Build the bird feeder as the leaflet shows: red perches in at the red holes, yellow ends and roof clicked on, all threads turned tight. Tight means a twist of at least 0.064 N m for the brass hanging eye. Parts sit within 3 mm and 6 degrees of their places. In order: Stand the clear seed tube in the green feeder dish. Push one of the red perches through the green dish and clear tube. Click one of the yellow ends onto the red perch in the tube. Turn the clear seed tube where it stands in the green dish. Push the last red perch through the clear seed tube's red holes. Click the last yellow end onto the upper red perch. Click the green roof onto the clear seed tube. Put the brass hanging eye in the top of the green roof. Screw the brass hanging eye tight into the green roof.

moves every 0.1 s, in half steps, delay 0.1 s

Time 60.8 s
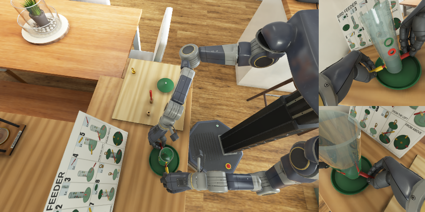C566 R505698286528591469405521476007t515535624i522556626m504558626r488551622l472553609e541646384 L514697252476596516596521519007t515465625i521443625m504441625r488447621l472445609e620690243

L507500481t502492498i500504499m500503498
L506498485
hold
hold
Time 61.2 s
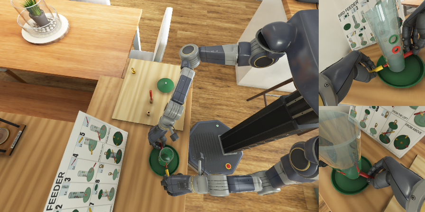C566 R505698286528591469405521476007t515535624i522556626m504558626r488551622l472553609e541646384 L514697250476596516596521519007t516464625i521443626m504441625r488447621l472445609e621690243

L502500500
hold
L501500506500502500500
L502498512
L500498512500502500500
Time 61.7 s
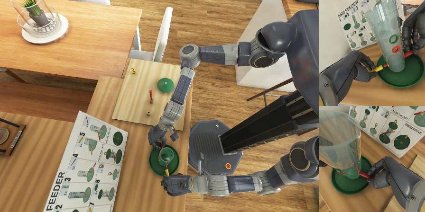C566 R505698286528591469405521476007t515535624i522556626m504558626r488551622l472553609e541646384 L514697250476596516596521518007t516464625i522443626m504442625r488447621l472445609e621690243

L500500512
hold
hold
hold
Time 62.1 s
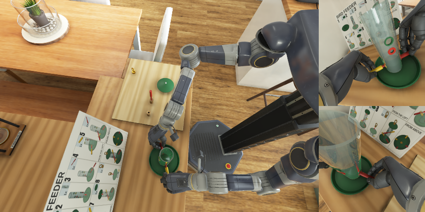C566 R505698286528591469405521476007t515535624i522556626m504558626r488551622l472553609e541646384 L514697252476596516596521517007t516464625i522443626m504441625r488447621l472445609e620690243

L501500504
L501500508498500500500
L501500510
L501498510
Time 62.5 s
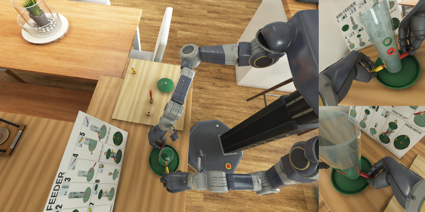C566 R505698286528591469405521476007t515535624i522556626m504558626r488551622l472553609e541646384 L514697253477596515596521517007t515464625i522443626m504441625r488447621l472445609e620690243

hold
Rt502508498m501496498
hold
L502500502
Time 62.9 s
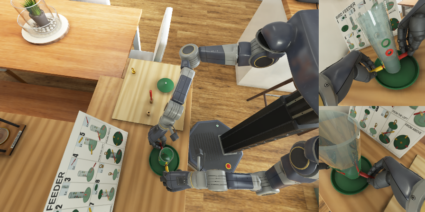C566 R505698286528591469405521476007t515535624i522556626m504558626r488551622l472553609e541646384 L514697253477596515596521517007t515464625i521443626m504441625r488447621l472445609e620690243

Lt501494499i499503499
Lt500498500i500501500m500501500
Lt500501500i500499500m500499500r500499500l500499500
L502500502t500502500i501498500m500497500r500497500l500497500
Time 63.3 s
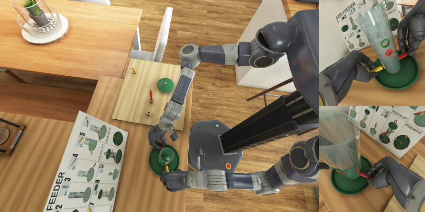C566 R505698286528591469405521476007t515535624i522556626m504558625r488551622l472553609e541646384 L514697253477596515596521517008t514465625i521443626m504441625r488447621l472445609e620690243

Lt501503500i500496500m500496500r500496500l500496500
Lt501505500i500495500m500495500r500495500l500495500
Lt501507499i500493500m500494500r500487500l500491500
Li500494500m500497500l500490500
